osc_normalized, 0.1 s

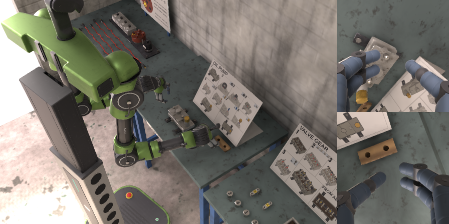R 447 -352 988, 44 -16 -88, -48 -87 -8, 18, tips 0 -18 145, 12 17 147, -12 17 146. L 515 44 1002, 29 -6 -95, 93 24 27, 35, tips 0 26 146, 12 -26 147, -12 -25 146. Base. Camera -474 -1051 2517, 45 49 -75, 68 -73 -8

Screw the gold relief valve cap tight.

[0.000, 0.000, 0.000, 0.000, 0.000, 0.000, 0.71, 0.000, 0.000, 0.000, 0.000, 0.000, 0.000, 0.000, 0.000, 0.000, 0.005, 0.118, -0.012, -0.061, -0.042, 0.132, 0.44, 0.000, 0.000, 0.000, 0.000, 0.000, 0.000, 0.000, 0.000, 0.000, 0.000, 0.000, 0.000]
